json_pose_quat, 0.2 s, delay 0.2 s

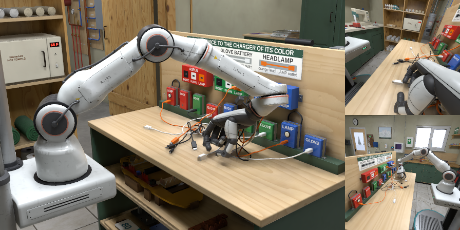R 541 -138 24, -44 6 -90, 9 100 2, 18, tips 24 39 155, 24 95 156, 9 61 106, -14 57 94, -30 55 84. Base. Camera -312 -1111 570, 55 78 -30, 81 -58 -2
{"arm": {"position": [0.541, -0.138, 0.024], "rotation": [0.228, -0.040, -0.973, -0.021], "gripper": 0.018, "thumb": [0.024, 0.039, 0.155], "index": [0.024, 0.095, 0.156], "middle": [0.009, 0.061, 0.106], "ring": [-0.014, 0.057, 0.094], "little": [-0.030, 0.055, 0.084]}, "base": [0.000, 0.000, 0.000]}

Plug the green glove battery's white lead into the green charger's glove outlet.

{"arm": {"position": [0.525, -0.106, 0.010], "rotation": [0.230, 0.015, -0.973, -0.009], "gripper": 0.016, "thumb": [0.024, 0.041, 0.154], "index": [0.024, 0.091, 0.156], "middle": [0.009, 0.062, 0.104], "ring": [-0.014, 0.057, 0.093]}}
